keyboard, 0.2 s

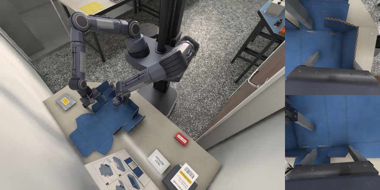R -316 802 430, 21 98 -5, -70 11 -70, 105. L -168 824 455, -18 97 15, 71 2 70, 89. Base. Camera 839, -2 85 53, 100 3 0

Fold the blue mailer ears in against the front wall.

R> d6 r11 w5 x1
